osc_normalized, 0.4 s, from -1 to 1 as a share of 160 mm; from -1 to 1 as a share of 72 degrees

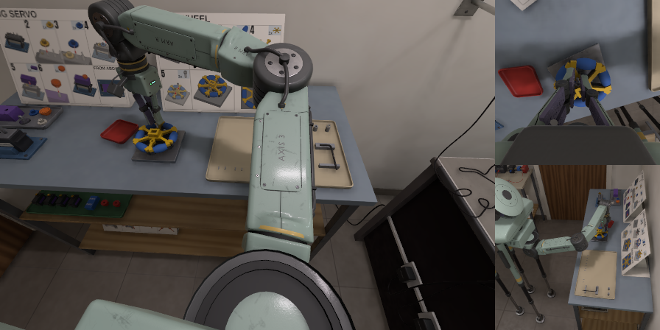R 652 383 89, -2 0 -100, -27 -96 0, 9. Base. Camera 230 16 489, 60 13 -79, 21 -98 0

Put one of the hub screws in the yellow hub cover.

[0.000, 0.001, -0.055, -0.002, -0.002, 0.000, 1.00, 0.000, 0.000, 0.000]
